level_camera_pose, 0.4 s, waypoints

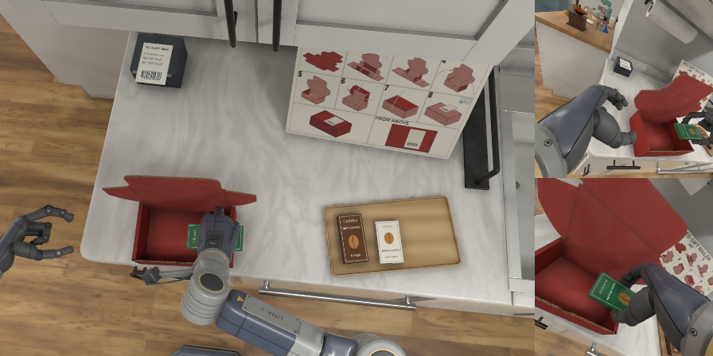R -107 956 169, 0 99 11, 5 -11 99, 49, tips 16 13 125, 24 77 125, 7 77 125, -10 43 56, -22 42 51. L -407 911 166, 88 47 12, 16 -4 -99, 52, tips 15 -13 124, 24 -80 125, 7 -81 125, -10 -40 66, -22 -39 59. Base. Camera 1990, 0 95 30, 100 -1 0
R473739292500599511505489599049t500500500i500500500m500500500r500500500l500500500 L398728292588547512516496401052t500500500i500500500m500500500r500500500l500500500 B500500500

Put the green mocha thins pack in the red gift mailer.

R454742295500600502505498600035t501513499i499493499m500494498 L398728292588547512515496401052t500499500
